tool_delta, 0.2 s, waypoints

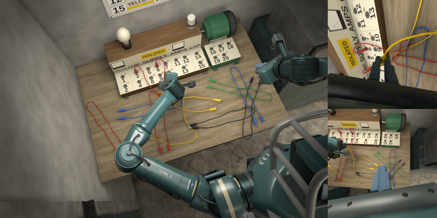R 257 791 416, -24 84 49, 84 -8 54, 0. L -67 1058 492, -19 84 52, -14 50 -86, 11. Base. Camera 2051, -7 94 33, 100 8 0

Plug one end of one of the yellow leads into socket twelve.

R500500500500500500501 L528487490511508458495 B500500500
